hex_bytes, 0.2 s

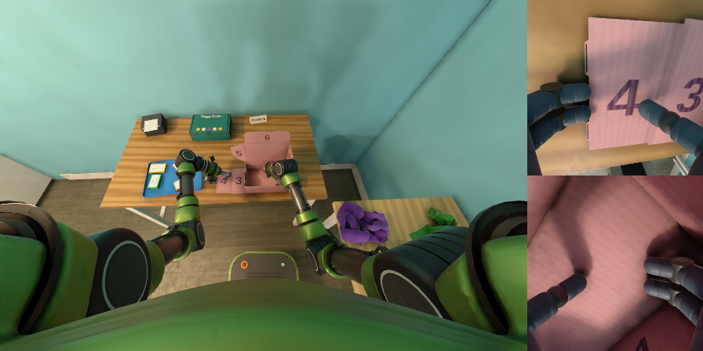R 54 841 442, 5 100 5, 72 0 -69, 53, tips 0 -36 133, 12 34 134, -12 35 134. L -227 842 439, 21 98 1, 98 -21 3, 43, tips 0 30 129, 12 -30 131, -12 -30 131. Base. Head 0 61. Camera 848, 0 87 49, 100 0 0

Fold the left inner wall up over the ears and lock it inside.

80080080080080080087E8008008008008008008007F27FA7F780F7F57EB8017FEA98800800800800800800800800800800800800800800
